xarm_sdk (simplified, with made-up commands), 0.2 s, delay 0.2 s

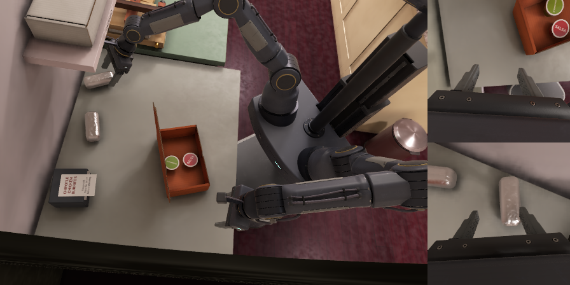R 614 -514 71, 52 -4 -86, -8 -100 0, 74. L 509 125 152, 26 -23 -94, -67 -75 0, 70. Base. Camera 737 200 1027, -32 -29 -90, -86 49 15
right.set_servo_cartesian([613.7, -513.6, 71.3, -179.9, -31.1, -4.8])
right.set_gripper_position(574)
left.set_servo_cartesian([508.6, 125.4, 152.2, 179.8, -20.2, -41.6])
left.set_gripper_position(543)
base.move(0.0, 0.0, 0.0)

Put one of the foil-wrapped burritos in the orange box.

right.set_servo_cartesian([651.9, -542.8, 28.7, -180.1, -31.2, -5.7])
right.set_gripper_position(543)
left.set_servo_cartesian([509.6, 124.9, 151.6, 179.8, -20.2, -41.6])
